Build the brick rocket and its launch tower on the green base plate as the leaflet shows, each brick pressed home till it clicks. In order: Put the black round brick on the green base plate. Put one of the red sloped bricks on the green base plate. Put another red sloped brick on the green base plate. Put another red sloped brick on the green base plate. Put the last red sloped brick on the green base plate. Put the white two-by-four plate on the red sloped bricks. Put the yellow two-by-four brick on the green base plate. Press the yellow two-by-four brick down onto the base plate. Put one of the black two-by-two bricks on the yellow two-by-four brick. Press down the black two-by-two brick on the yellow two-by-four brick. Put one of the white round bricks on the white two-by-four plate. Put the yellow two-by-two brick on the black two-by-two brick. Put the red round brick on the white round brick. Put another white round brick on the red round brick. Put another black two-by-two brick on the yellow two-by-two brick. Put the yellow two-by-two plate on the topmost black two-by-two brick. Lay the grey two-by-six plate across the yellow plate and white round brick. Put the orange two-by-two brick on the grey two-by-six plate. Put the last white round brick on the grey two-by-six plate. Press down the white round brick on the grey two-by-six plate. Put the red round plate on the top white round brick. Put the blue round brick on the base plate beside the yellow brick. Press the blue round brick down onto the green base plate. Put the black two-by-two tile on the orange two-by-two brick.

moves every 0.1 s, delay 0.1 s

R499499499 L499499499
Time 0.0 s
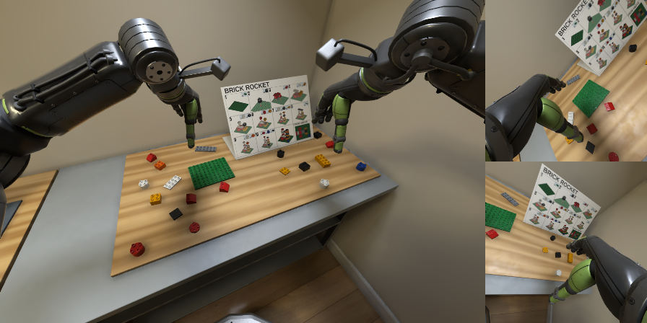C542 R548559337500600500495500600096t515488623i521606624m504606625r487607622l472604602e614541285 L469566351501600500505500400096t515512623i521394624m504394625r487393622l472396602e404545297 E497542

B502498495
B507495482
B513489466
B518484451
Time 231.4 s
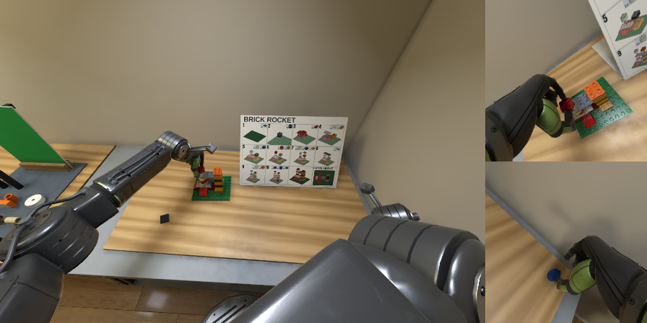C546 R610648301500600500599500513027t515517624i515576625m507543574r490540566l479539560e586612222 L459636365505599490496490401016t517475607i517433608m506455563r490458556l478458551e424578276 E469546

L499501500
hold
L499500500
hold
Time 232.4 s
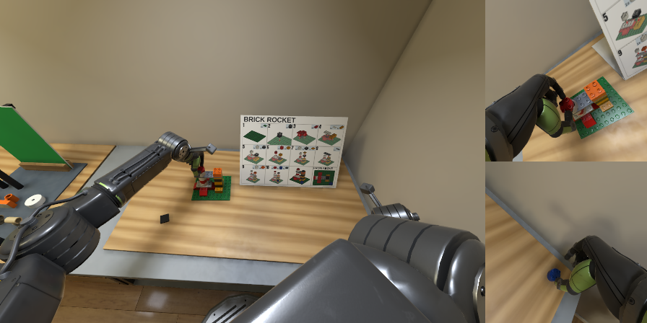C546 R610648301500600500599500513027t515517624i515576625m507543574r490540566l479539560e586612223 L459637366505599491496491400016t517475607i517433608m506455563r490458556l478458551e425578276 E469546

L499498499t500501500i500499500r500501500
Lt500504500i500497500
L499496499t499506501i499495500
L499491498503500501500t499504500i499494500m500501505r500500503l500502504
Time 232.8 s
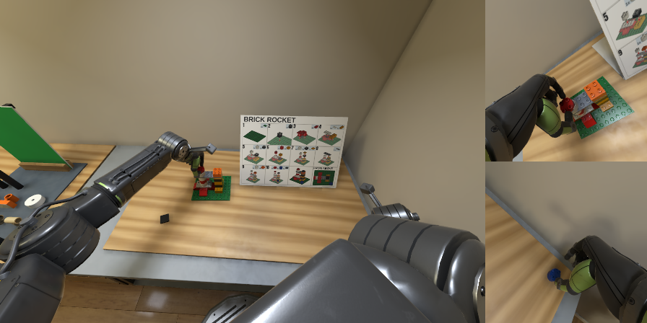C546 R610648301500600500599500513027t515517624i515576625m507543574r490540566l479539560e586612222 L459637365505599490496490401019t517477607i517431608m506455563r490458556l478458551e425578276 E469546

L499487498505500502500t500494499i500505500m500502512r500502510l501503509
L500490498506501502500t501488499i501508500
L500494498506501502500t500497499i500502499m500500506r500501506e491496497
L500499498504500502500t500497499i500502499m500499500r500499500l500499500
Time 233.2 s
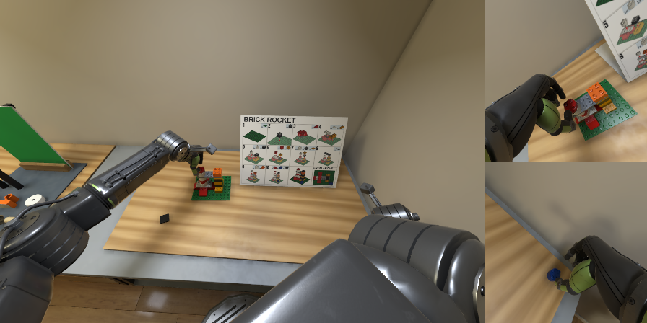C546 R610648301500600500599500513027t515517624i515576625m507543574r490540566l479539560e586612222 L459633365503600497496497400014t517474606i517433608m506457573r490460564l479461558e421577275 E469546

L500501499t500501500i500504500m500499500r500500501l500500501
L500504499i501504501m500500501r500500501
L500505499t501498501i501504501l500500501
L499507498t500496500i500502500
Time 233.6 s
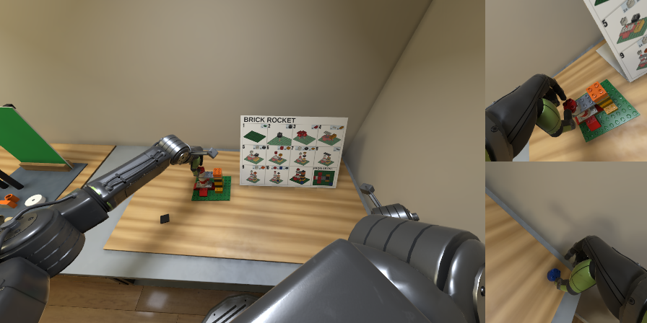C546 R610648301500600500599500513027t515517624i515576625m507543574r490540566l479539560e586612222 L459634365501600500496500400011t517472606i518436608m506456574r490460566l479461560e420577274 E469546

L499508498t501498500
L498509498t500498498i500504498m500500499r500500499l500500499
L498510498t500496498i501506498m500500497r500500497l501500497
L498513497499500500500t500494497i501508497
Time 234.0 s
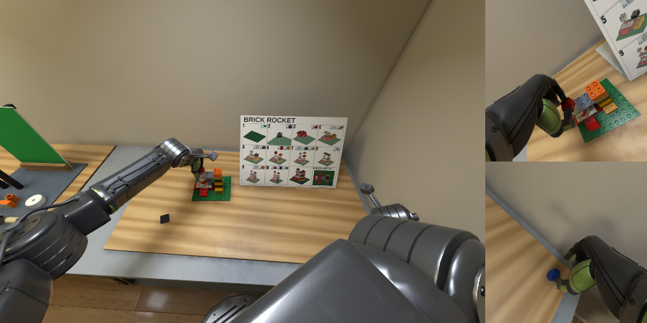C546 R610648301500600500599500513027t515517624i515576625m507543574r490540566l479539560e586612223 L459637366501600501496501400008t518470606i518438607m506457574r490460566l478461559e420579274 E469546

L498513497t500494498m500500497r500500497
L497514497m500500497r500500497l501500497
Lt500494498m500500497r500500497
hold
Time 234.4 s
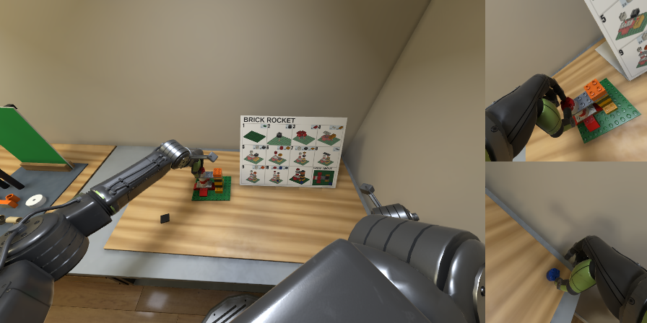C546 R610648302500600500599500513027t515517624i515576625m507543574r490540566l479539560e586612223 L458637366501600502496502400007t518469605i518437606m507456570r490460562l479461556e420580275 E469546

Lm500500497r500500497l500500498
L498512498t500496499i501507499r500500498
L499505499t500499500i500502500m500500501r500499500l501500500
L500497500t500499500i500501500r500500502l500500501
L500493500t500500499
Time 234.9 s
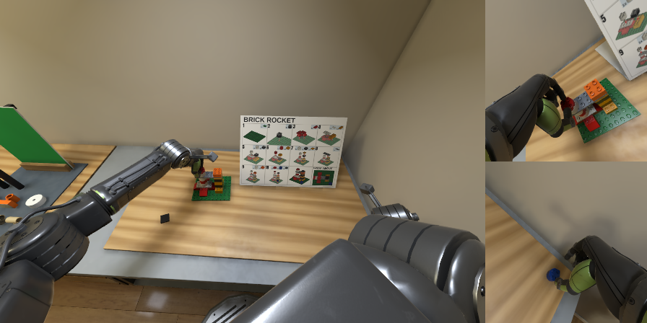C546 R610648302500600500599500513027t515517624i515576625m507543574r490540566l479539560e586612223 L458637366501600501496501400007t518469605i518437607m507456567r491460559l479461553e420580275 E469546

R499499498 L499489499t500501499i500499499
R498503496500501500500 L494486494500499500500t500503500i500497500
R496507494 L489486487500497500500t499510502i499490500m500500501r500500501l501500501
R496508496500501500500 L480494477500494500500t498511502i498488501m500500503r500500502l500500502e472497486
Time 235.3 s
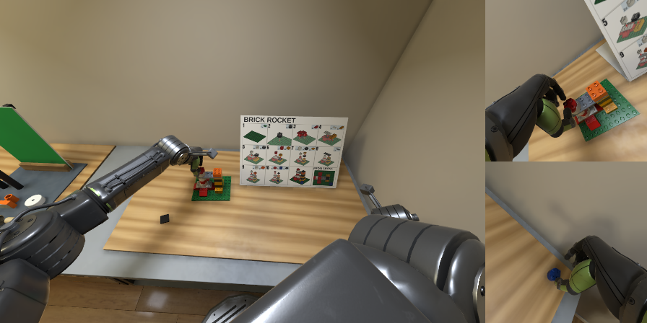C547 R610648301500600500599500512027t515517624i515576625m507543574r490540566l479539560e585612222 L458634365501600500496500400008t518470605i518437606m507456569r491460561l479461555e418578273 E469546

R498507498 L472504469500491500500t498509502m500500504l500500504e465502478
R499504499 L467510464500490500500t498505500r499500502e464506474
R499501499 L467512463500490500500m500500502r499500502
L467512463499490500500t500501499l500500501
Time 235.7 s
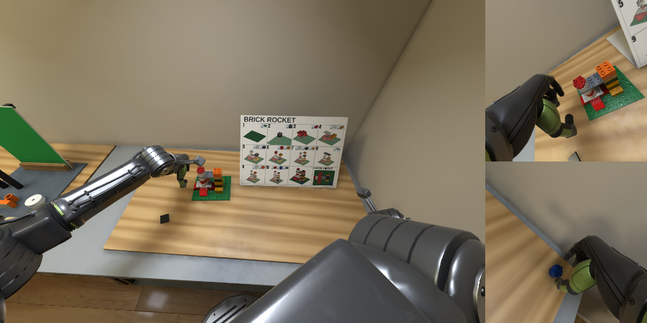C546 R609652300500600500599500511027t515517624i515576625m507543574r490540566l479539560e584613221 L447634352501600501509501400026t516482607i516424607m507457573r491460563l479461558e404578265 E469546

L468512465499491500500m500500501r500500502
L469512466499491500500
L471510469500492500500r500499501e479503472
L478508476500494500500
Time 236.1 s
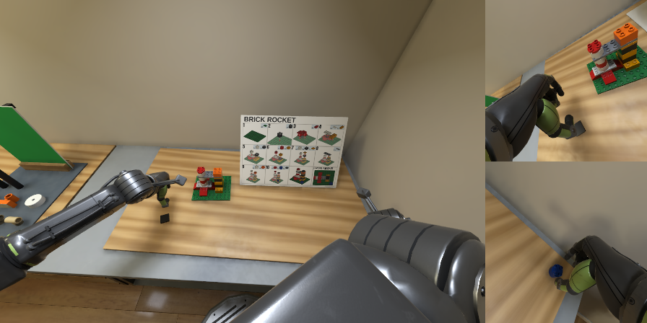C546 R609652300500600500599500511027t515517624i515576625m507543574r490540566l479539560e584613221 L434639339500600500522500402027t516483607i516424607m507457574r490461565l479461559e392582251 E469546

L485505483499495500500
L492503492
hold
L500499500
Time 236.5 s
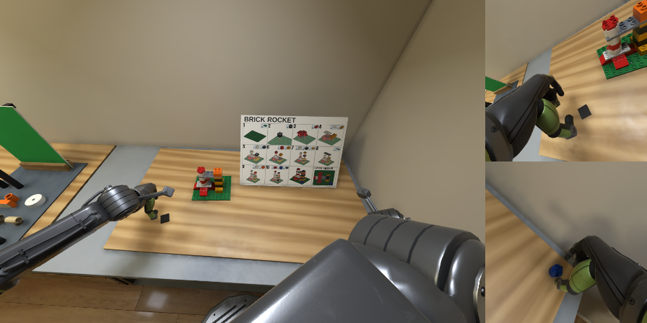C546 R609652300500600500599500511027t515517624i515576625m507543574r490540566l479539560e584613222 L426642330500600500531500405027t516483606i516424607m507457574r490460566l479461559e388583244 E469546

hold
R500500499
R500508499
R500517498t500506500i500494500
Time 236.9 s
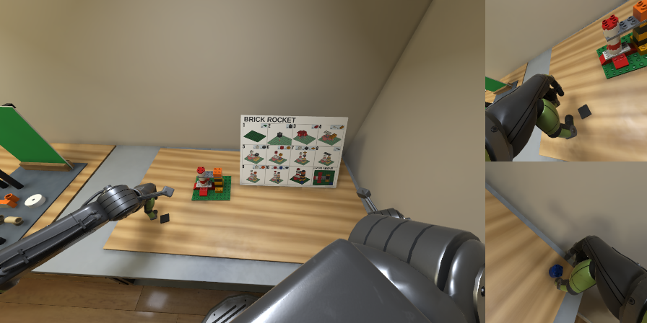C546 R609652300500600500599500511027t515517624i515576625m507543574r490540566l479539560e584613221 L426642329500600500530500405027t516483606i516424607m507457574r490460566l479461559e387583244 E469546

R500518499i500489500e495500497
R500516500i500494500e497500498
R500509500t500504500i500494500
Rt500503500
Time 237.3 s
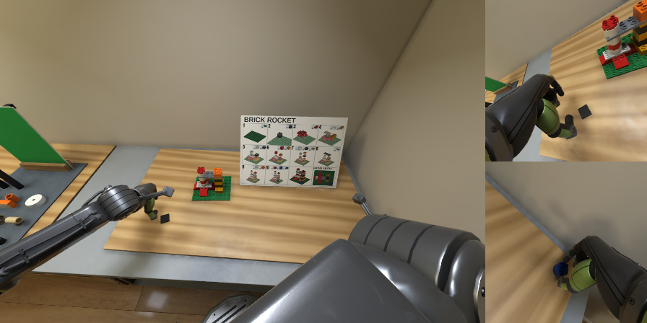C546 R610660300500600500599500511018t515522624i515568626m507543574r490540566l479539560e582614221 L426642330500600500530500405027t516483606i516424607m507457574r490460566l479461559e388583244 E469546

Rt500504500
R499498499t501509498i502489497m500500499r500501499l500500499
R497490500500498500500t501519495i503479493m500500497r500500497l501500497
R492480502500495500500t502520494i504478492
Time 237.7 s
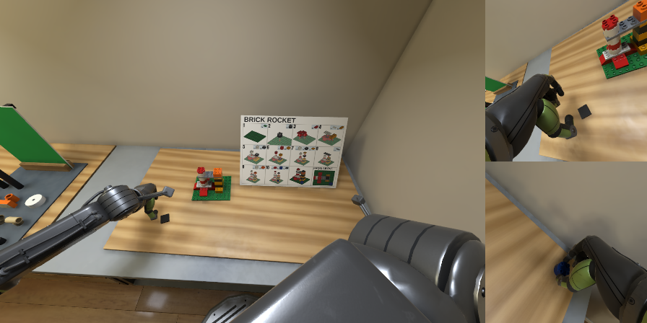C546 R609660300500600500599500512015t515524624i515566626m507543574r490540565l479539559e582614220 L426642330500600500530500405027t516483606i516424607m507457574r490460566l479461559e388583244 E469546

R478478508500492500500i503480494m500500497r500500497
R463481514500489500500t501518495i502482494m500500497r500500497l501500497e505505511
R454487519500488500500m500500497e512504519
R449492520500487500500t501516496i502482495m500500497r500500497e516504526
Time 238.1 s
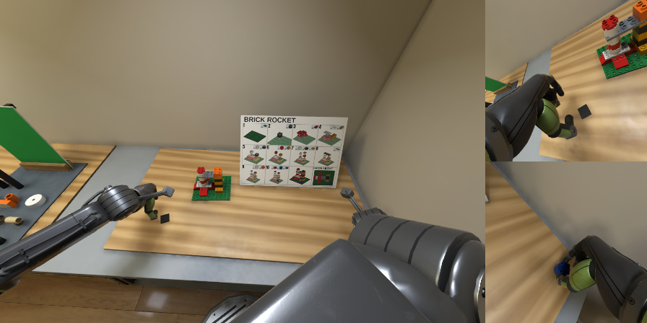C546 R598652305500600500597500525014t515525624i515566625m507544570r490540562l479539556e583614223 L426642330500600500530500405027t516483606i516424607m507457574r490460566l479461559e388583245 E469546

R449496520500486500500t501515496i503483495m500500497r500500497l500500498e503513527
R450498520500487500500t501514497i502484496m500500497l500500498
R449497520500487500500t501513497i502486496m500500497r500501498l500501498
R449497520500486500500t501512497i502487496m500500497r500501498
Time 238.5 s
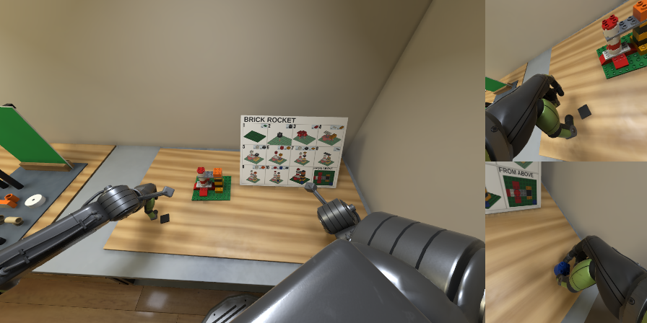C546 R575651314501600500590499544015t515525624i515566626m507544566r490540559l479539553e585620234 L426642329500600500530500405027t516483606i516424607m507457574r490460566l479461559e388583244 E469546

R450498520500486500500t501511498i502488497m500501498l500501499
R450498520500487501500t501510498i502490497r500501499l500501499e487515539
R450497519500487501500m500501499e488511542
R451497519500487500500r499501499l500501499e482510540
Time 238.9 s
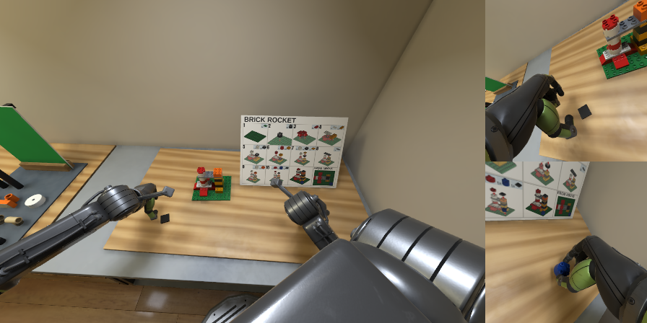C546 R555650322501600500580500560016t515524624i515566625m507544563r490541557l479540552e580627251 L426642329500600500530500405027t516483606i516424607m507457574r490460566l479461559e388583244 E469546

R450497520500486500500t501512497i501489497r499501499e475510537
R449497520500486501500t501514497i501487497r499501499e472509534
R450497519500487501500i502486496r500502499l500501500e471507532
R451497519501487501500t501514497
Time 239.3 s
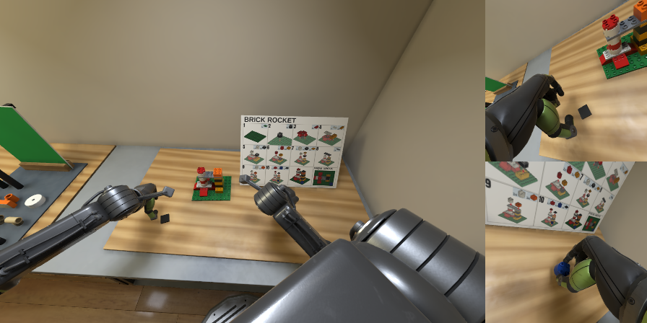C546 R531649333501600500565500576016t515524624i515566625m507545563r490542556l478541551e570632268 L426642329500600500530500405027t516483606i516424607m507457574r490460566l479461559e388583244 E469546

R449497520501487501500t501513497
R450497520500487500500t501512497i502488496 L500499499
R450498520500486500500i502488497
R451499519501487501500
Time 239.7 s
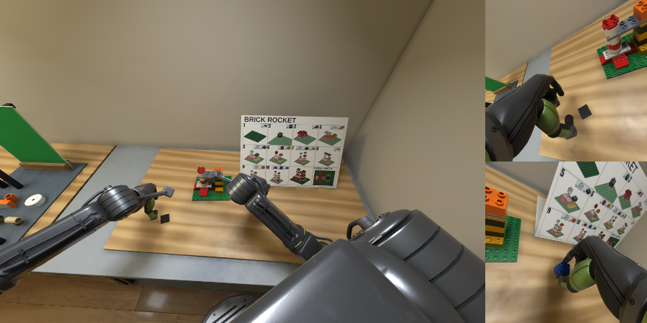C546 R508649342501600500548500588016t515524624i515566625m507545563r490543556l478542551e555633281 L426642329500600500530500405027t516483606i516424607m507457574r490460566l479461559e388583244 E469546

R453503518501487501500t501515496i502486496e474494520
R458509517500488501500i502485496e479494517
R473514511500491501500t501514497
R487516504500494501500
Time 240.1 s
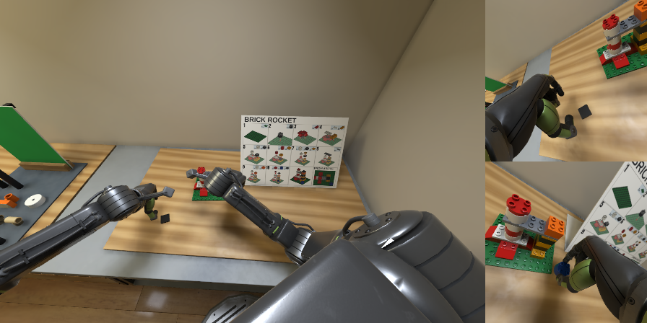C547 R489652350501600500531500595015t515525624i516566626m507545563r490543556l478542551e543630290 L426642329500600500530500405027t516483606i516424607m507457574r490460566l479461559e388583244 E469546

R496510501
R500503499t501513497i501486496
Ri501487496
Rt501512498i501488497
